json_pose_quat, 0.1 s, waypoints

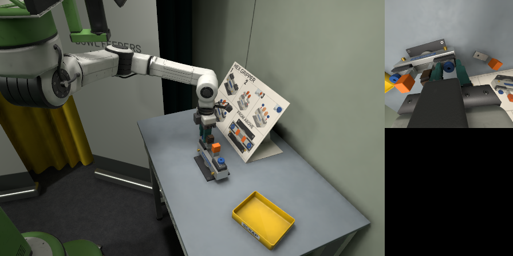R 760 244 105, 0 0 -100, -20 98 0, 34. Base. Camera 613 -541 760, 9 79 -61, 99 -11 1
{"arm": {"position": [0.760, 0.244, 0.105], "rotation": [0.001, -0.099, 0.995, 0.001], "gripper": 0.034}, "base": [0.000, 0.000, 0.000]}

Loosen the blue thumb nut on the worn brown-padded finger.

{"arm": {"rotation": [0.003, -0.100, 0.995, 0.002], "gripper": 0.000}}
